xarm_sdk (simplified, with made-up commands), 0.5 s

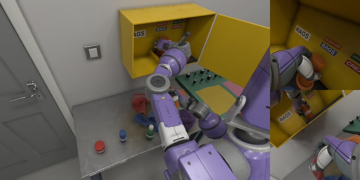R 494 0 201, 52 78 -34, 83 -56 0, 48, tips 15 15 124, 21 78 125, 3 79 125, -12 79 122. L 746 -124 399, 72 -53 -44, -62 -79 -6, 51, tips 15 -18 124, 20 -86 128, 4 -84 126, -13 -84 122. Base. Camera 29 384 824, 65 -29 -70, -38 -92 2
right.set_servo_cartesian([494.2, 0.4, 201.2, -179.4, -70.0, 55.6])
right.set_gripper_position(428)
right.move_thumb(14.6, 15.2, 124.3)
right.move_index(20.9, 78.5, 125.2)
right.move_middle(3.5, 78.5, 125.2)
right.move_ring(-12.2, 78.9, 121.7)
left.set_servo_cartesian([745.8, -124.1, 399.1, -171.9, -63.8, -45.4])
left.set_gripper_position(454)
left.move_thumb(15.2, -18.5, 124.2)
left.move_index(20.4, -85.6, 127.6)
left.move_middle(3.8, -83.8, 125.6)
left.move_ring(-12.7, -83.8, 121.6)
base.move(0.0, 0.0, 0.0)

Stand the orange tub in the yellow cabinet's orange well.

right.set_servo_cartesian([494.0, 0.4, 201.2, -179.4, -70.0, 55.6])
right.set_gripper_position(423)
right.move_middle(3.6, 77.7, 125.1)
right.move_ring(-12.1, 78.1, 121.9)
left.set_servo_cartesian([746.0, -124.1, 393.9, -171.9, -63.7, -45.4])
left.set_gripper_position(323)
left.move_thumb(14.6, -39.0, 119.9)
left.move_index(19.6, -83.7, 127.6)
left.move_middle(4.8, -65.8, 120.6)
left.move_ring(-12.3, -81.7, 121.4)
